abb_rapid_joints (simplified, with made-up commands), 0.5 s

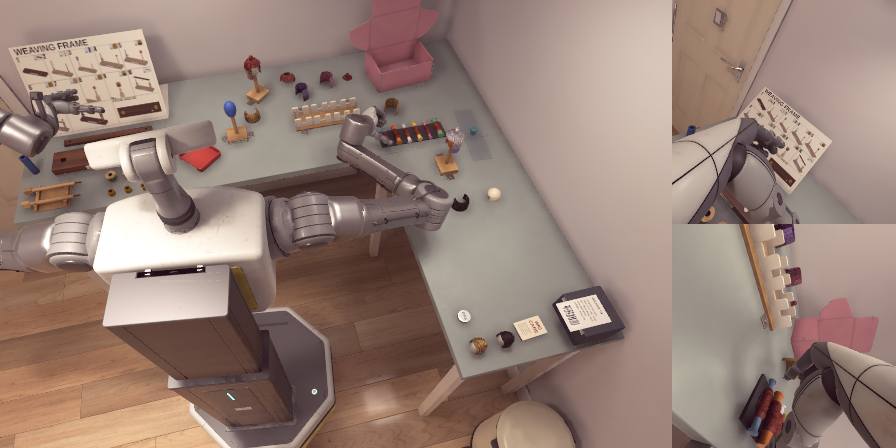R joints 21 61 -38 108 2 -76 31, 630 -512 843, 9 -70 -71, 100 9 4, 62, tips 10 -4 134, 16 102 137, 7 47 80, -10 43 72. L joints 8 74 22 132 -122 71 -62, 542 339 1133, 65 -62 -43, -63 -76 14, 104, tips 9 10 133, 25 -112 135, 6 -113 135, -11 -113 131. Torso joints 675. Base. Camera -425 -256 1954, 53 -4 -85, -9 -100 -1
T_ROB_R: MoveAbsJ [21.3,61.0,-38.5,107.7,2.5,-75.7,30.8], v10, fine, tool0;
T_ROB_R: g_MoveTo 61.9;
T_ROB_R: Set_thumb [9.7,-3.7,134.1];
T_ROB_R: Set_index [16.3,101.5,137.1];
T_ROB_R: Set_middle [6.6,47.2,80.3];
T_ROB_R: Set_ring [-10.4,43.0,71.6];
T_ROB_L: MoveAbsJ [8.5,74.0,21.9,131.8,-121.9,70.8,-62.4], v10, fine, tool0;
T_ROB_L: g_MoveTo 103.7;
T_ROB_L: Set_thumb [8.8,9.9,133.1];
T_ROB_L: Set_index [24.9,-112.5,134.8];
T_ROB_L: Set_middle [6.5,-112.5,135.3];
T_ROB_L: Set_ring [-11.4,-113.3,131.3];
Set_torso [675.3];
Set_base [0.0,0.0,0.0];

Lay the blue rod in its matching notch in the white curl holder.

T_ROB_R: MoveAbsJ [20.0,59.0,-39.4,104.5,-0.4,-73.3,32.1], v60, fine, tool0;
T_ROB_R: g_MoveTo 45.2;
T_ROB_R: Set_thumb [10.7,12.3,134.1];
T_ROB_R: Set_index [16.3,95.1,137.3];
T_ROB_R: Set_middle [6.6,47.2,79.3];
T_ROB_R: Set_ring [-10.4,44.0,70.6];
Set_base [0.0,-0.1,0.0];
